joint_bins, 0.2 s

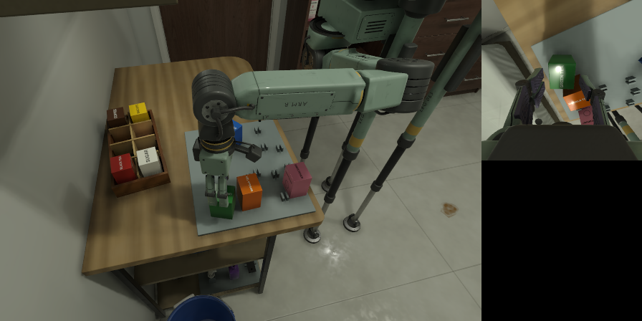R joints -88 111 86 93 69 93 -162, 631 332 912, 0 0 -100, -40 -92 0, 63. Torso joints 580. Base. Camera 681 687 1410, -17 -64 -75, -97 26 1

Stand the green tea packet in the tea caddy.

127 125 132 132 131 124 127 135 128 128 128 128
